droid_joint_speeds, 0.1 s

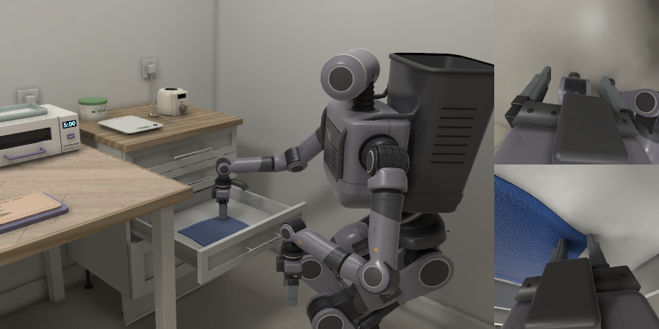R joints 31 32 -23 65 39 -87 8, 483 -391 449, 0 0 -100, -6 -100 0, 40. L joints 4 30 -41 118 25 -99 49, 278 179 455, 0 0 -100, 0 -100 0, 94. Torso joints 118. Camera 484 1511 1324, -5 -94 -33, -100 4 2

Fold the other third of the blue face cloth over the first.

[0.00, 0.00, 0.00, 0.00, 0.00, 0.00, 0.00, 0.68, 0.00, 0.00, 0.00, 0.00, 0.00, 0.00, 0.00, 0.00, 0.000]
